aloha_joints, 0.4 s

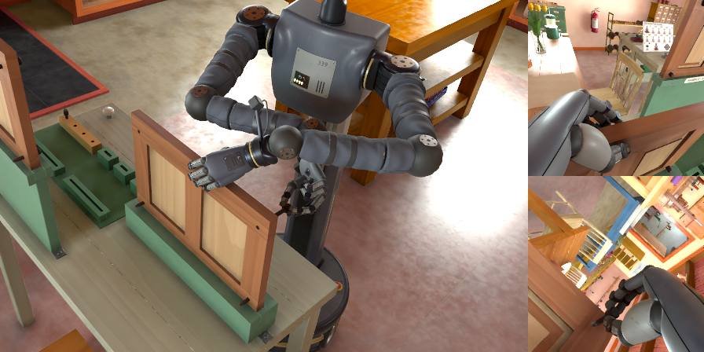R joints 75 -3 -86 97 0 -76 -18, 566 178 353, 97 -21 -9, 18 95 -25, 8, tips 16 35 124, 23 57 125, 5 59 125, -10 43 55, -22 41 51. L joints 89 33 -84 90 95 -38 50, 599 -40 379, -20 -68 -70, -94 33 -6, 18, tips 17 -30 124, 23 -65 126, 4 -63 124, -13 -62 122, -26 -60 108. Torso joints 837. Base. Camera 1399 510 1194, -69 -33 -65, -51 86 10
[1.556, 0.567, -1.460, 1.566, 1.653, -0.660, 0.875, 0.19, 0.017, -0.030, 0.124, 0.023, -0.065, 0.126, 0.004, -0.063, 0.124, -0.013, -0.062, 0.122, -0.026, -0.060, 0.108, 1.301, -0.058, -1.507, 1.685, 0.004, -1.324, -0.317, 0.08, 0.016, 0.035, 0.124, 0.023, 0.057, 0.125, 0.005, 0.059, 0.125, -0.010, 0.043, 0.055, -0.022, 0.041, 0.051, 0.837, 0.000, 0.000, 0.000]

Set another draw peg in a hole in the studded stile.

[1.556, 0.565, -1.463, 1.565, 1.650, -0.660, 0.879, 0.04, 0.018, -0.062, 0.111, 0.021, -0.049, 0.121, 0.004, -0.052, 0.119, -0.012, -0.059, 0.121, -0.026, -0.059, 0.107, 1.301, -0.053, -1.505, 1.674, 0.005, -1.308, -0.319, 0.00, 0.016, 0.045, 0.120, 0.022, 0.051, 0.123, 0.005, 0.052, 0.122, -0.010, 0.043, 0.055, -0.021, 0.041, 0.051, 0.837, 0.000, 0.000, 0.000]
